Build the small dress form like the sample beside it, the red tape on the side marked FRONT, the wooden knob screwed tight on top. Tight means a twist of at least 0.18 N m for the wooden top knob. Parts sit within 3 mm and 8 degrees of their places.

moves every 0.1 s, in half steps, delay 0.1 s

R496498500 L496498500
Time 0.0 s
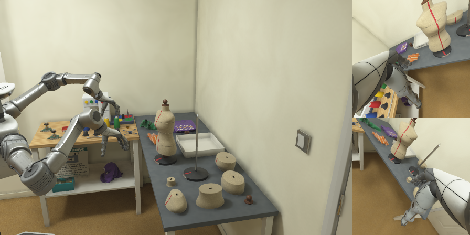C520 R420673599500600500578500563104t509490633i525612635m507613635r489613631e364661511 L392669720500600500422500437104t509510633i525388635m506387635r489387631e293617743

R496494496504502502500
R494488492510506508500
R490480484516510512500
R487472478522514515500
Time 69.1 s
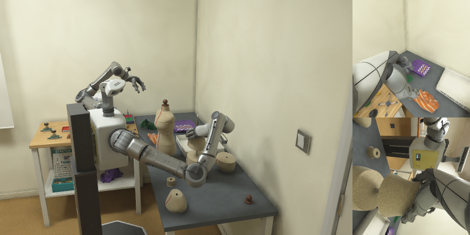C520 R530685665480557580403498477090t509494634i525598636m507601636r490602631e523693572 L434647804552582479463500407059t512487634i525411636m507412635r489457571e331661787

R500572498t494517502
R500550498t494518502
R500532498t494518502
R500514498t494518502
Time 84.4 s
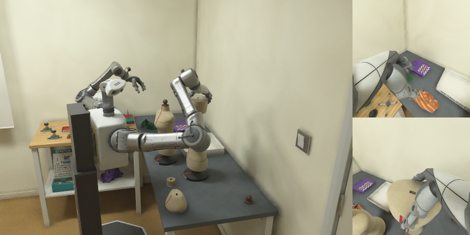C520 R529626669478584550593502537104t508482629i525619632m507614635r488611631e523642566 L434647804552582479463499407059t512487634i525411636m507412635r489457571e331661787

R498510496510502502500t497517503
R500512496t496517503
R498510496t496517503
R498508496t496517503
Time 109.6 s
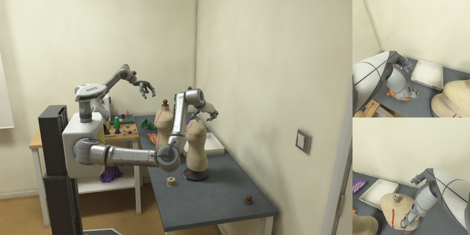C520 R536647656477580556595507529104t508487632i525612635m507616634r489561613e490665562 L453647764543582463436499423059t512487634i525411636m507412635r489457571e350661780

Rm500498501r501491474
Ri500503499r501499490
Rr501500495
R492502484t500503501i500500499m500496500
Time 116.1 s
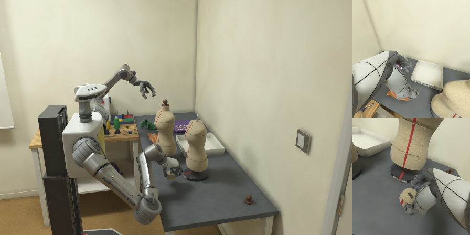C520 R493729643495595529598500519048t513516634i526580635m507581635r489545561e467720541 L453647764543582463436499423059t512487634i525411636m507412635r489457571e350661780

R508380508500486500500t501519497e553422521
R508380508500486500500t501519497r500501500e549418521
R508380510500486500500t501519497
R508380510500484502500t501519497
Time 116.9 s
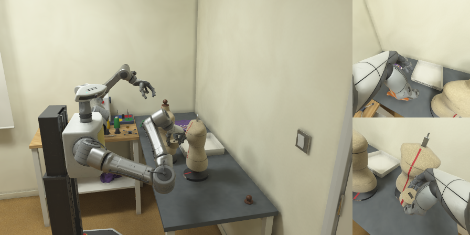C520 R497680648488596526592501540048t513516634i526580635m507581635r489547560e486685550 L453648764543582463436499423059t512487634i525411636m507412635r489457571e350661780

R514382518502480500500t501519497e515410524
R517384522502478500500t501519497e513422536
R521384523502476498500t501519497
R529392529502478498500t501519497
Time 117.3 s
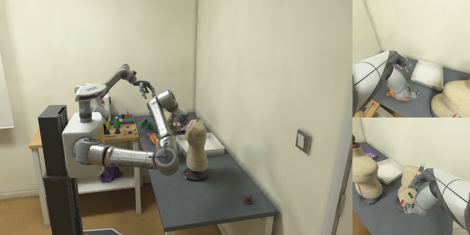C520 R501656652483596524584501554048t513516634i526580635m507581635r489547560e489664554 L453647764543582464436500423059t512487634i525411636m507412635r489457571e350661780

R541396533502478500500t501519497
R561414538500478500500t501519497
R579438542502478498500t501519497
R593470544502480498500t501519497
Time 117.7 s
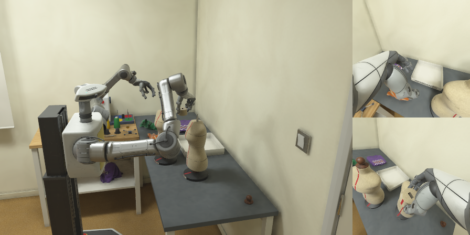C520 R511636660479596521574501567048t513516634i526580635m507581635r489547560e490650565 L453647764543582464436500423059t512487634i525411636m507412635r489457571e350661780

R595496538502482498500t501519497
R579512528502488498500t501519497
R554516519502492496500t501519497
R528510507t501519497
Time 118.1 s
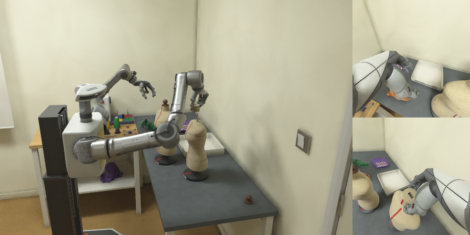C520 R528635668476595519565501576048t513516634i526580635m507581635r489547560e490644578 L453648765543583464436499423059t512487634i525411636m507412635r489457571e350661780

Rt501519497
Rt501519497
Rt501519497
Rt501519497
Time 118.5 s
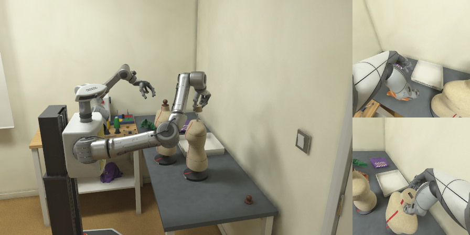C520 R531636668478596519565500576048t513516634i526580635m507581635r489547560e489644580 L453647764543582463436500423059t512487634i525411636m507412635r489457571e350661780

Rt501519497
R498502496t501519497
R498506496498502498500t501519497
R498508496t501519497
R498508498t501519497
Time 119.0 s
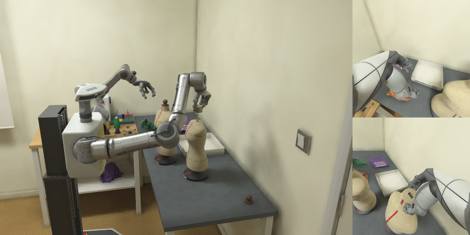C520 R531637668478596519565500576048t513516634i526580635m507581635r489547560e490644580 L453647764543582463436499423059t512487634i525411636m507412635r489457571e350661780

R498508498t501519497
R498508498t501519497
R498508496t501519497
R498510496t501519497
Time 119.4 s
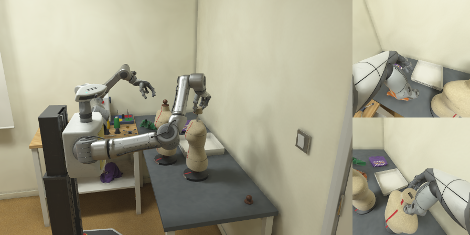C520 R531639668479596518566500576048t513516634i526580635m507581635r489547560e490646580 L453647764543582463436499423059t512487634i525411636m507412635r489457571e350661780

R498510496t501519497
R498508498t501519497
R498508498t501519497
R496508498t501519497
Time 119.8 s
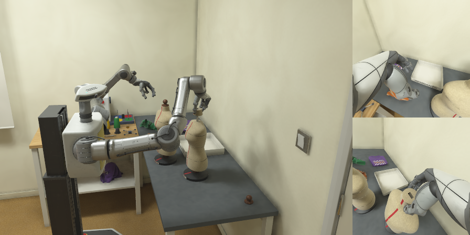C520 R531642668479596519566500576048t513516634i526580635m507581635r489547560e490648579 L453647764543582463436499423059t512487634i525411636m507412635r489457571e350661780

R496508496t501519497
R498508496t501519497
R498510498t501519497
R498510498t501519497
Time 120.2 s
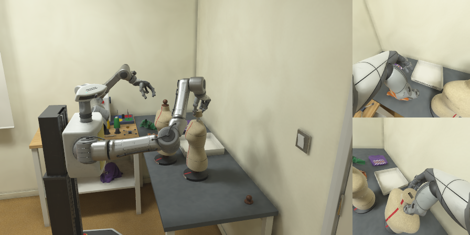C520 R531644668479596519566500576048t513516634i526580635m507581635r489547560e490649578 L453647764543582463436499423059t512487634i525411636m507412635r489457571e350661780

R498508498t501519497
R498508496t501519497
R498508496t501519497
R498508496t501519497
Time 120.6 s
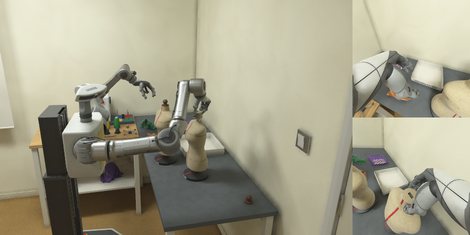C520 R531646668479596519566500576048t513516634i526580635m507581635r489547560e491651578 L453647764543582463436499423059t512487634i525411636m507412635r489457571e350661780

R496506498t501519497
Rt501519497
R498500498t501519497
Rt501519497
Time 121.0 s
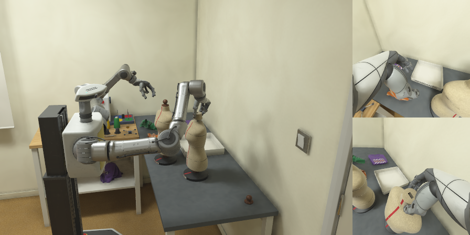C520 R531648668479596519566500576048t513516634i526580635m507581635r489547560e491652577 L453647764543582463436499423059t512487634i525411636m507412635r489457571e350661780

Rt501519497
R498504498t501519497
R496518498498500498500t501519497
R496526498t501519497
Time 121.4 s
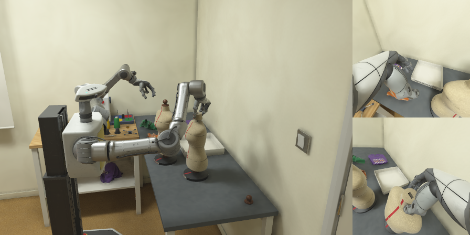C520 R531648668479596518566500576048t513516634i526580635m507581635r489547560e491653577 L453647764543582463436499423059t512487634i525411636m507412635r489457571e350661780

R498522496t501519497
R498512496t501519497
Rt501519497
R498500498t501519497
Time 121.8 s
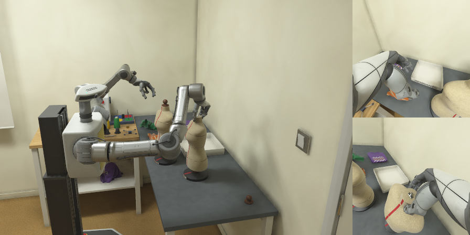C520 R531653668480596518566500576048t513516634i526580635m507581635r489547560e491656576 L453647764543582463436499423059t512487634i525411636m507412635r489457571e350661780

Rt501519497
Rt501519497
Rt501509499i499496500m500495499
Rt500501500i500500501m500499500
Rt500499500i500501500m500501500
hold
Rt500499500i500501499m500501500
Ri500501500m500501500
Rt499496500i500506500m500506500
Rt499493500i500509500m500510500r500498505
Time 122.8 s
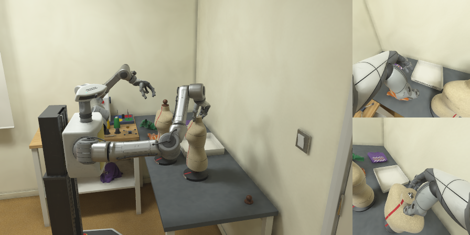C520 R531653668479596518566500576053t512514634i526582635m507583635r489547560e491656576 L453647764543582463436499423059t512487634i525411636m507412635r489457571e350661780

Rt499491500i500511500m500511500r500497507
Rt499493500i500510500m500510500r500497507
Rt500497500r500499506
hold
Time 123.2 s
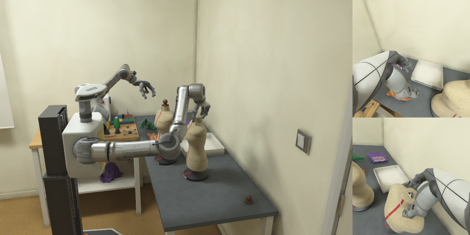C520 R531653668479596518566500576074t511505634i526594635m507595636r489543567e491656576 L453647764543582463436499423059t512487634i525411636m507412635r489457571e350661780

R500484494
R506460490r500500501
R512432486
R516412482
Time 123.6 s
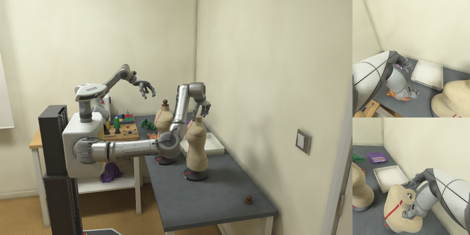C520 R532650668479596518566500576077t511504634i526597635m507598635r489543571e491654577 L453647764543582463436499423059t512487634i525411636m507412635r489457571e350661780

R509410466502504500500
R496426438502510502500
R482456414504518504500
R471484399504522504500
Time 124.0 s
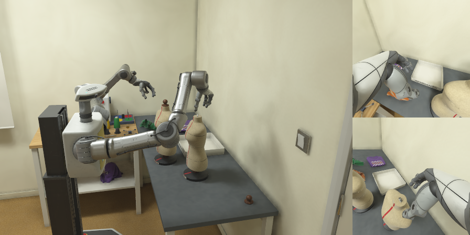C520 R534633661479596519568500574077t511504634i526597635m507598635r489543571e489642576 L453648765543582463436499423059t512487634i525411636m507412635r489457571e350661780

R465502393504524504500
R461504393504524504500
R459502395504524506500e481524398
R457502395504524506500
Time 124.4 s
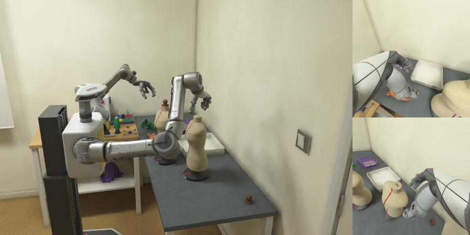C520 R528631640481595526579499561077t511504634i526597635m507598635r489543571e488648557 L453647764543582463436499423059t512487634i525411636m507412635r489457571e350661780

R459500395504522506500
R461498399504520504500
R466498415504516504500
R472498437502512504500e464494431
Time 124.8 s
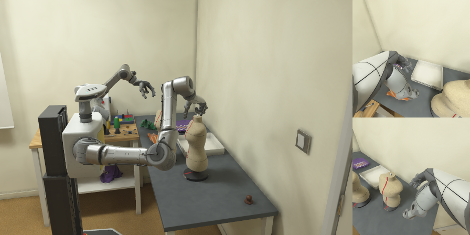C520 R520631620483593532588499547077t511504634i526597635m507598635r489543571e483651537 L453647764543582463436499423059t512487634i525411636m507412635r489457571e350661780

R483498460502508502500e473484453
R491498480e485490476
Re498500496
hold
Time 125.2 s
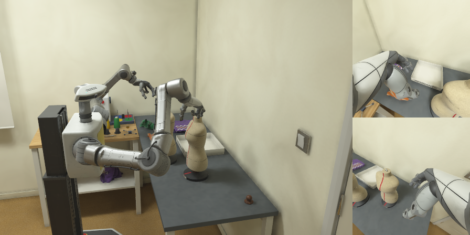C520 R516631611485592535591499541077t511504634i526597635m507598635r489543571e477650526 L453647764543582463436500423059t512487634i525411636m507412635r489457571e350661780

hold
R498496496 L496494496
R498488496e500488502 L496486496e500486500
R498478498e500476500 L498476498e500474500
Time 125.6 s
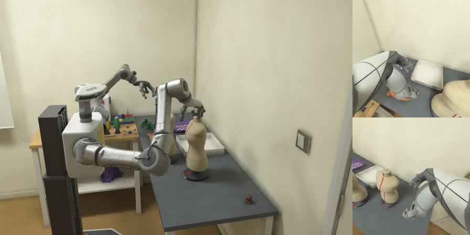C520 R517631611484592535591500541077t511504634i526597635m507598635r489543571e477650526 L453647764543582463436499423059t512487634i525411636m507412635r489457571e350661780

R496466498e500466500 L498466498e500464500
R496456498e502460504 L498456498e502456500
R498448496e502454506 L498448498e504452502
R498450496e502454506 L498450498e504452502
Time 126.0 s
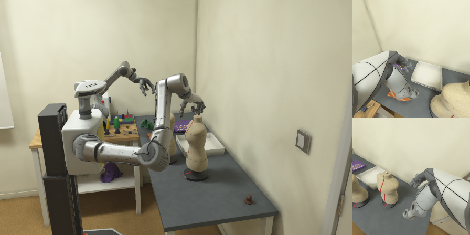C520 R516625611484592535591500541077t511504634i526597635m507598635r489543571e477644526 L453641764543582463436499423059t512487634i525411636m507412635r489457571e349655780

R498460498e502462502 L498460496e502460500
R498460498e502460502 L498458496e502458500
R498454498500500500500e502456502 L498454496e502452500
R498450496e502452502 L498448498e502448500
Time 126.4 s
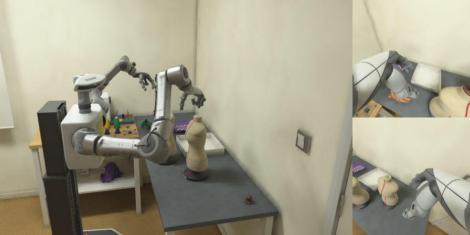C520 R517616611484592535591500541077t511504634i526597635m507598635r489543571e477635527 L453632764543582463436499423059t512487634i525411636m507412635r489457571e350646780

R496452496e500452502 L496450498e500450500
R496458496e500460502 L498456498e502456500
R498466498e502468502 L498466496e502464500
R500462498e502464502 L498460496e502460500
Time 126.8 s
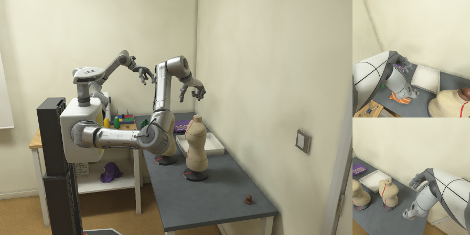C520 R516606611484592535591500541077t511504634i526597635m507598635r489543571e477625527 L453622765543582463436499423059t512487634i525411636m507412635r489457571e350636780

R498458498e502460500 L498458496e500458500
R496452496e500456500 L498452498e502454500
R496452496e502456502 L498452498e502452500
R498452496e502454502 L496452498e502450500
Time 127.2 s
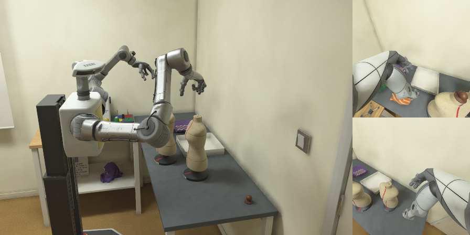C520 R517598611484592535591500541077t511504634i526597635m507598635r489543571e477617527 L453614764543582463436500423059t512487634i525411636m507412635r489457571e350628780

R498454498e502454502 L498452496e500452500
R498452498e500454500 L498450496e502452500
R498452496e500454502 L498452496e502450500
R498458496e502460504 L496458498e502458500
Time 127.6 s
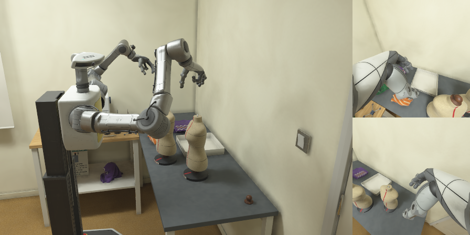C520 R517588611484592535591500541077t511504634i526597635m507598635r489543571e477607527 L453604764543582463436499423059t512487634i525411636m507412635r489457571e350619780

R496464496e502464502 L498462498e500460500
R498470498e500468498 L498466498e498464498
R498478496e500476498 L498476496e498472498
R498488496e500490498
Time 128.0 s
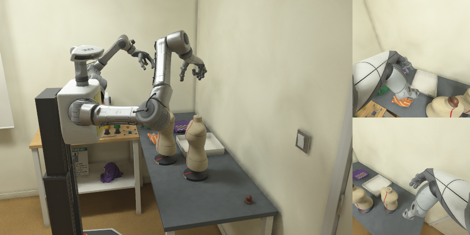C520 R517580611484592535591500541077t511504634i526597635m507598635r489543571e477599527 L453597765543582463436499423059t512487634i525411636m507412635r489457571e350610780

hold
hold
hold
hold
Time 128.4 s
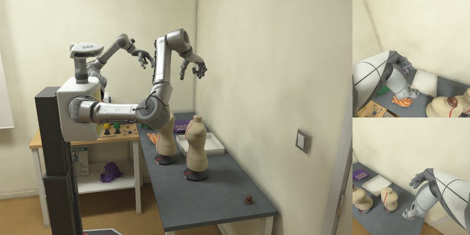C520 R517579611484592535591500541077t511504634i526597635m507598635r489543571e477598526 L453596764543582463436499423059t512487634i525411636m507412635r489457571e349609780

R496498496
B505500493
B514501481
B525501465
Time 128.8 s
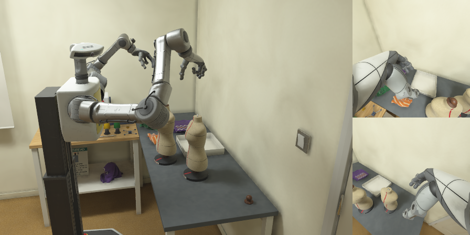C520 R516579609485593535592500540077t511504634i526597635m507598635r489543571e477598526 L455595764543582463435500424059t512487634i525411636m507412635r489457571e351609780

B535502451
B543501440
B549501431
B553501426
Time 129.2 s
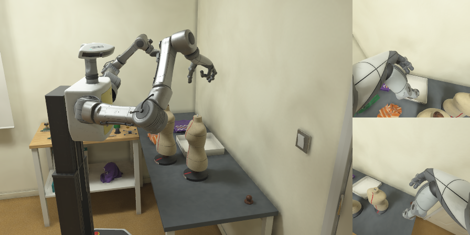C520 R528579590490592537596500526077t511504634i526597635m507598635r489543571e476598514 L490596751537582457425499434059t512487634i525411636m507412635r489457571e383609783

B555501423
B553501426
B550501430
B544501438
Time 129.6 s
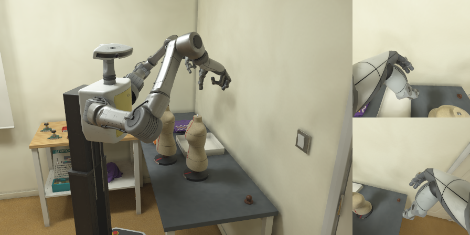C520 R538580558498592538600500505077t511504634i526597635m507598635r489543571e470598495 L535596724527583450412499452059t512487634i525411636m507412635r489457571e437609777

B537501448
B526501463
B516501478
hold
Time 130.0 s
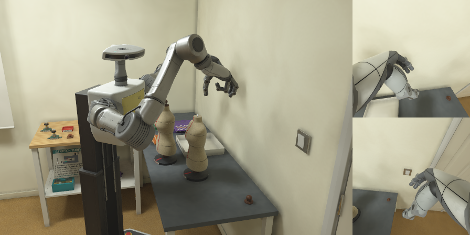C520 R540580536503592538600500492077t511504634i526597635m507598635r489543571e464598483 L560596701520583447407499464059t512487634i525411636m507412635r489457571e474609767

hold
hold
hold
hold
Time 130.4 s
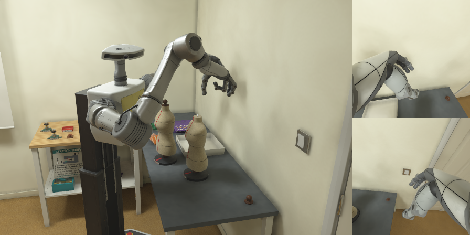C520 R538579537504593538600500491077t511504634i526597635m507598635r489543571e463598482 L559595701520582447406500465059t512487634i525411636m507412635r489457571e477609766

hold
hold
hold
hold
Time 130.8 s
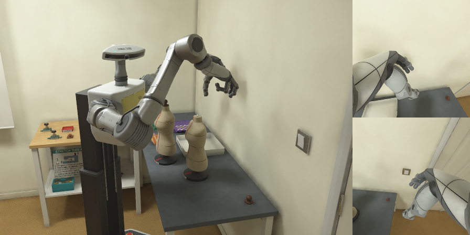C520 R540580536503592538600500491077t511504634i526597635m507598635r489543571e463598482 L561596700519583447406499465059t512487634i525411636m507412635r489457571e478609766

hold
L503518480502494502500t500499500i500501500m500501500
L511542458504486506500t501495500i500504500m500505500
L516564438506480508500i500505500
